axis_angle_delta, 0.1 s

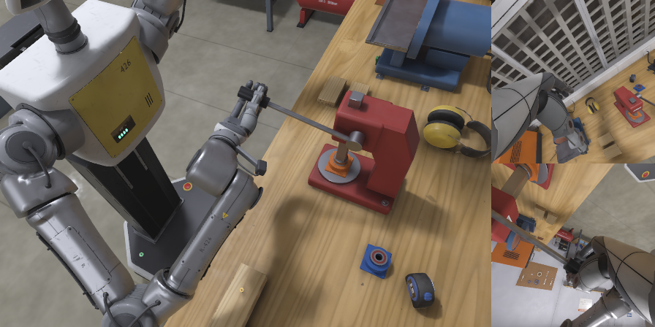R 420 137 1182, 4 90 43, -31 42 -85, 0, tips 18 46 131, 24 58 134, 6 51 132, -11 55 131. L 522 399 1549, 0 0 -100, -100 0 0, 104, tips 9 10 133, 25 -112 135, 6 -113 135, -11 -113 131. Camera 687 -330 1714, -32 44 -84, 88 47 -9

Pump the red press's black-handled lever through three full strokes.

right position: 2.0 -0.2 3.8; rotation: 0.01 1.00 0.01 10.8; thumb: 0.3 3.0 -1.6; index: -0.3 -2.0 -1.0; middle: -0.1 -0.4 -0.3; ring: 0.0 -0.6 -0.2
left position: 0.1 -0.1 0.0; rotation: 0.94 -0.32 0.13 0.1
